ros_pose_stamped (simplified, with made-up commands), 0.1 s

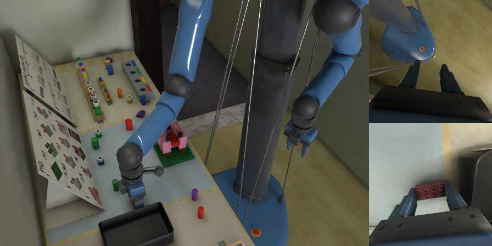R 541 -142 20, 0 0 -100, 48 88 0, 62. L 74 217 108, -19 1 -98, 9 100 -1, 46. Base. Camera 1059 440 1056, -60 -44 -67, -59 81 0
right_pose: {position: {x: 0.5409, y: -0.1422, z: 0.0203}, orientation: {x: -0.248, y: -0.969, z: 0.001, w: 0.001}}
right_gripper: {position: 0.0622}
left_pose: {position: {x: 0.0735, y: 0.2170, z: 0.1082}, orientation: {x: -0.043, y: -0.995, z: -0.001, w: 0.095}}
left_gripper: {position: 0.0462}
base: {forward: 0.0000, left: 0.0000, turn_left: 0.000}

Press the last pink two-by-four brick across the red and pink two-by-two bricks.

right_pose: {position: {x: 0.5407, y: -0.1418, z: 0.0201}, orientation: {x: -0.248, y: -0.969, z: 0.000, w: 0.001}}
right_gripper: {position: 0.0521}
left_pose: {position: {x: 0.0735, y: 0.2171, z: 0.1081}, orientation: {x: -0.043, y: -0.995, z: -0.001, w: 0.095}}
base: {forward: -0.0001, left: 0.0001, turn_left: 0.000}
